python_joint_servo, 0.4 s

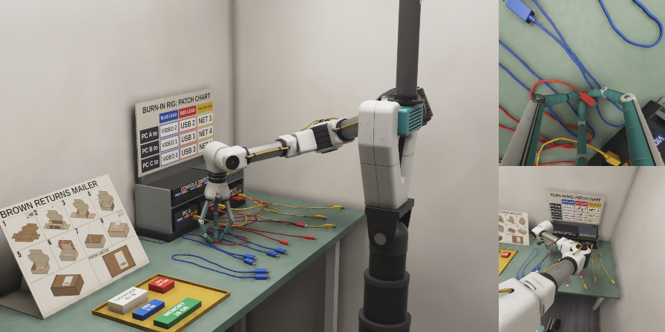R joints 66 29 -83 89 66 -84 54, 624 -104 13, 5 0 -100, 99 11 5, 17, tips 0 -11 199, 18 10 200, -12 7 199. Torso joints 417. Base. Camera -510 1583 781, 50 -83 -25, -86 -51 0
arm.servo_j([1.159, 0.498, -1.445, 1.553, 1.154, -1.466, 0.942])
arm.gripper.move(0.017)
arm.move_thumb(0.000, -0.011, 0.199)
arm.move_index(0.018, 0.010, 0.200)
arm.move_middle(-0.012, 0.007, 0.199)
torso.move(0.417)
base.move(0.000, 0.000, 0.000)

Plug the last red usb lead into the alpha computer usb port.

arm.servo_j([1.159, 0.497, -1.446, 1.552, 1.154, -1.465, 0.941])
arm.gripper.move(0.000)
arm.move_thumb(0.000, -0.004, 0.199)
arm.move_index(-0.001, -0.001, 0.197)
arm.move_middle(0.000, 0.001, 0.199)
